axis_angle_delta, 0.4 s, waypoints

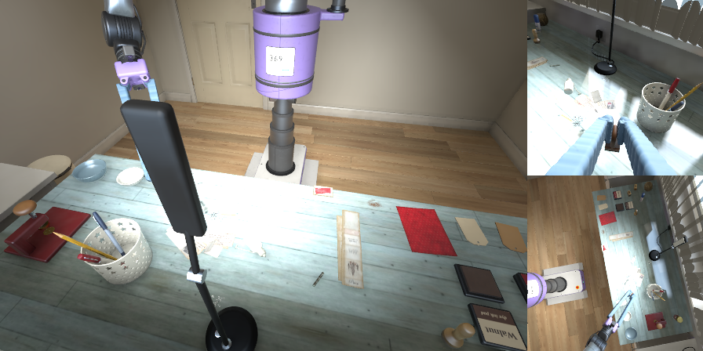R 832 -190 124, 62 43 -66, 58 -81 1, 7. Camera 1241 191 556, -71 -18 -68, -23 97 -1

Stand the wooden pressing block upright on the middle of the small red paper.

position: -4.9 14.4 0.5; rotation: 0.03 0.02 1.00 18.7; gripper: 0.0
